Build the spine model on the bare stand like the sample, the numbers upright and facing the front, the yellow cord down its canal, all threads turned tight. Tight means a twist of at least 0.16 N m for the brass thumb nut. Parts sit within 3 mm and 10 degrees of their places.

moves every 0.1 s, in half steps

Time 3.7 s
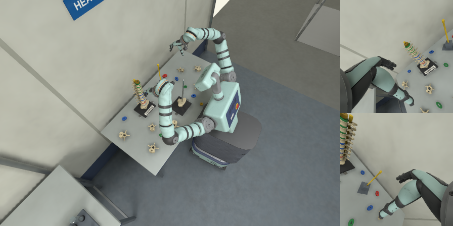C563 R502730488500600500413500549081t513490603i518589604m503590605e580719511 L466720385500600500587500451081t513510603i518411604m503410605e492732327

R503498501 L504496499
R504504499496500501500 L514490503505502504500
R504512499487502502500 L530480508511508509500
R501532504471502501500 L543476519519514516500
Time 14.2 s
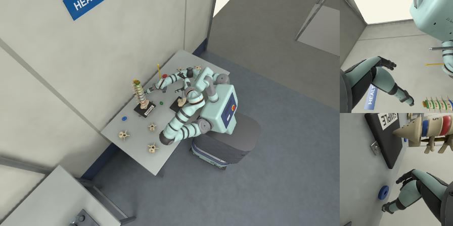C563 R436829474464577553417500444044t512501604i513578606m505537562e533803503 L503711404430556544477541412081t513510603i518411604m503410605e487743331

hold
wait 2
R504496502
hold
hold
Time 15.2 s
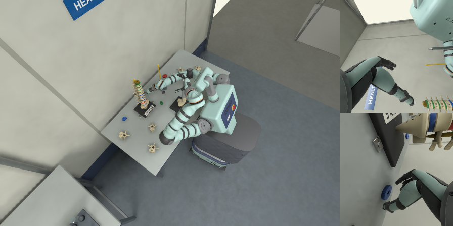C563 R435832475465577554416500446039t512504605i513575606m505537562e532804502 L503711404430556544477541412081t513510603i518411604m503410605e487743331

R485528510t500504500i500496500
R490520510i500496500
R496510508t500503500i500496500
R499502503t500503500i500496500
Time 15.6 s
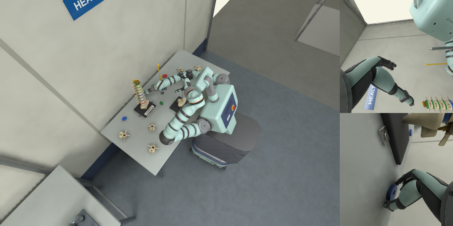C563 R432838477465576554416500446033t512508604i513570606m505537562e532806500 L503711404430556544477541412081t513510603i518411604m503410605e487743331

Rt500504500i500496500
R504498499i500496500
Rt500504500i500495500
Rt501504500i500495500
Rt501501500i501499500
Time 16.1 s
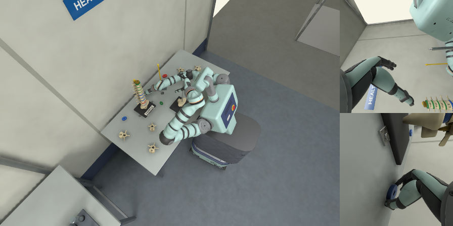C563 R432838477465576554416500446028t512511605i512566606m505537562e532806500 L503711404430556544477541412081t513510603i518411604m503410605e487743331

Rt501507499i501493499m500500499
Rt502513498i502487498m500500497
Rt502517498i502483497
Rm500500497
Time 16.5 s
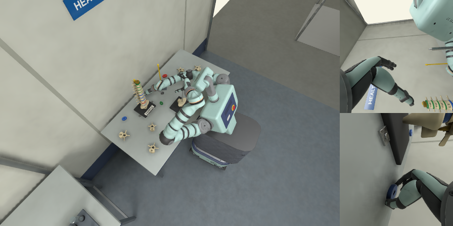C563 R432838477465576554416500446026t512513604i513565605m505537560e532806500 L503711404430556544477541412081t513510603i518411604m503410605e486743331

R503496501t502517497i502482496m500500497
R503486501
R506472498t501515498i501485498m500500497
R519452489499500498500t501510499i501491499
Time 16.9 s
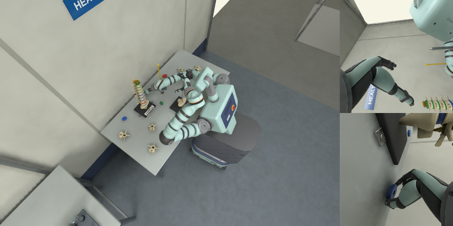C563 R433834477466577554416500446026t513513605i512565605m505537557e532805500 L503711404430556544477541412081t513510603i518411604m503410605e486743331

R535436481498502497500t500508499i501492499m500500497e500472514
R549426473495502493500t500509499i501491499
R560420468494500492500t500511498i501489498m500500498
R564414466492500491500t501513498i501487498m500501498
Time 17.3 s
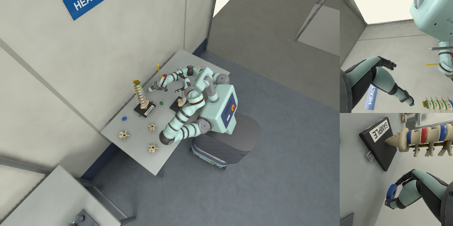C563 R444819471469580551415502447026t512512604i513565605m505537554e532798505 L503711404430556544477541412081t513510603i518411604m503410605e486743331

R565412467492500491500t501514498i501486498
R564412470492502488500t501516497i501484497
R562410474491502487500t502518497i502483497
R558410479491502487500
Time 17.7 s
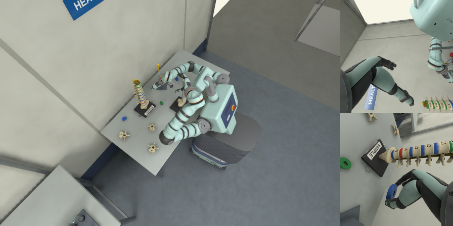C563 R457800464476585546415505447026t512512604i513565605m505538553e533788507 L503711404430556544477541412081t513510603i518411604m503410605e486743331

R553412485491502487500
R542420490492502488500t501518497
R530434498493502490500
R518452502494500492500t501515498i501485498
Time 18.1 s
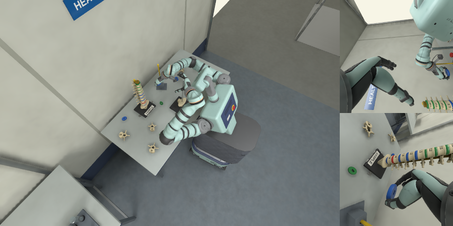C563 R465785462483589542415509447026t512513604i513565605m505538553e534775507 L503711404430556544477541412081t513510603i518411604m503410605e486743331

R512466504494500495500t501510499i500491499
R507480503t501508499i500492499
R504490502
hold
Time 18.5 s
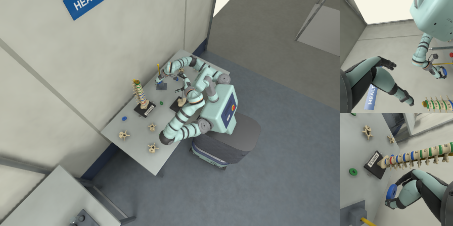C563 R466782463485590540416509447027t512512604i512565606m505538553e535772507 L503711404430556544477541412081t513510603i518411604m503410605e486743331

Rm500500501
hold
R504486499501500502500e506484498 L507486500501500502500e501496494
R506470498e515462497 L510472498e508480487
R509454496501500502500e519448492 L514458495501500502500e514466481
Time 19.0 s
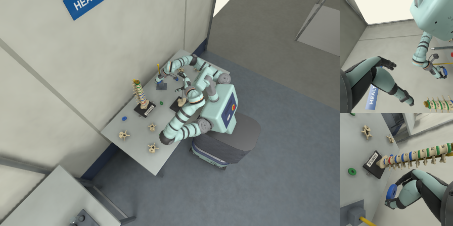C563 R466779463484590541415509447027t512512604i512565606m505538554e537767507 L503709404430556545477541412081t513510603i518411604m503410605e488741330

R509446496e521442488 L514450495501500502500e515460480
R506442498e520440486 L509442499e516454484
R501450502500500500500e517450486 L503450501e514458485
R501460504e515458487 L501458502500500500500e512464482
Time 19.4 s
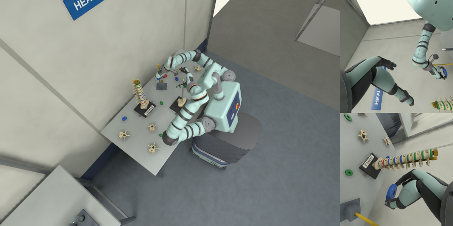C563 R467768462484590541415509447027t512512604i512565606m505538554e541753504 L505698403430555545476542412081t513510603i518411604m503410605e492730326

R501460502e515458487 L501458502e514462481
R503458501e515458487 L504458502e515460483
R504458499e513458486 L504458502e513462484
R503462501e513462486 L502460503e511464485
